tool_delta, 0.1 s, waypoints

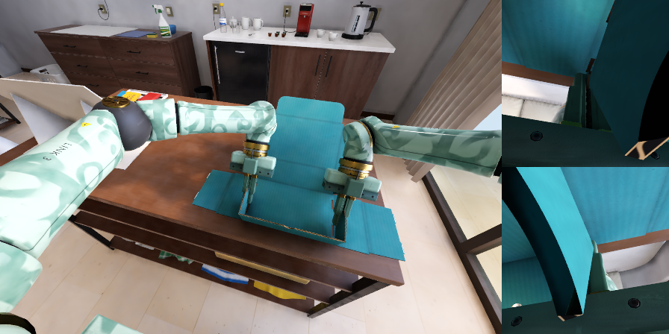R 217 418 221, -18 81 -56, 96 1 -29, 2. L -9 417 287, -16 81 -57, 96 0 -28, 2. Base. Head 16 46. Camera 454, 0 72 70, 100 0 0

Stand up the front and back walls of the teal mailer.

R500500501500499500520 L500500501500499500520 B500500500 E500497
